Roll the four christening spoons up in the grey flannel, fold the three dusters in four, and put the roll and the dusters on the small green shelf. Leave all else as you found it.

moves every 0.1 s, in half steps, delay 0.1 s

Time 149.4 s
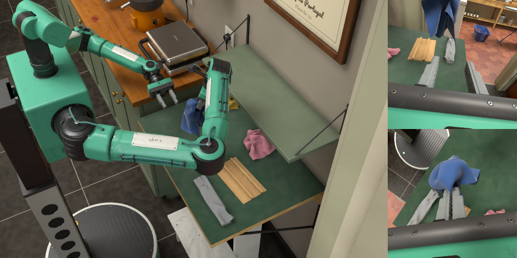C546 R491794563465593512532500595003e497751465 L460820594544521413411500455045e353790681

hold
hold
L498498498
hold
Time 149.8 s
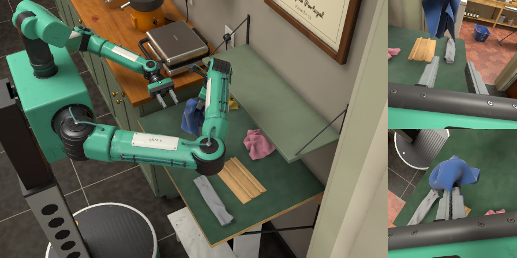C546 R491794563465593512532500595003e497751465 L460820594544521413411500455045e353790681

hold
hold
L498498498
hold
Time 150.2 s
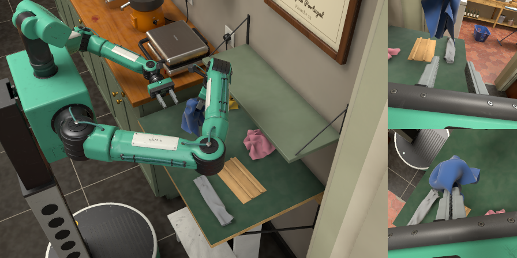C546 R491794563465593512532500595003e497751465 L460820594544521413411500455045e353790681

hold
hold
hold
hold
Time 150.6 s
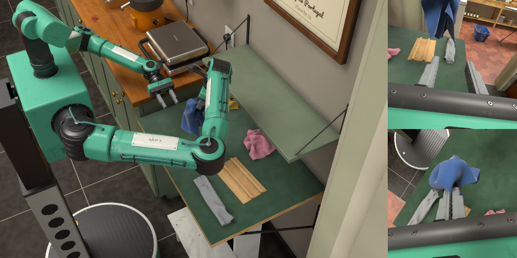C546 R491794563465593512532500595003e497751465 L460820594544521413411500455045e353790681

hold
L513506466492500504497
L529514437482500510496e541562459
L534516427478498514500e541572449
L531514435480498514500e533568447
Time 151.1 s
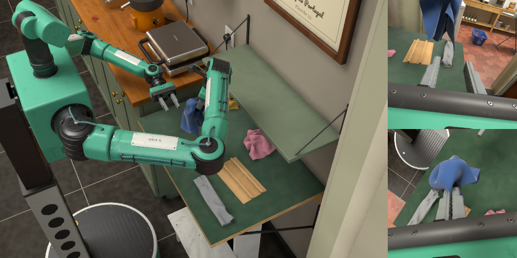C546 R491794563465593512532500595003e497751465 L463821587544516411411494455041e357796677

L525506443482498510500e531552453
L521502450486498508500
L519500458
L517500462498500500500
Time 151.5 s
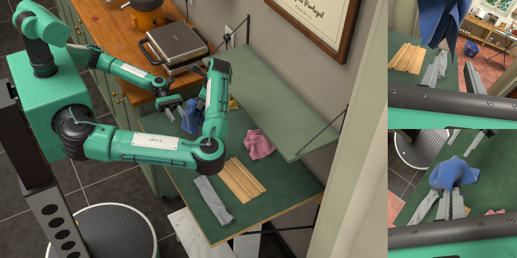C546 R491794562465593512532500595003e497751465 L469824575544508410413480456041e364807667

L515498466
L513498468
L511498474
L506498480
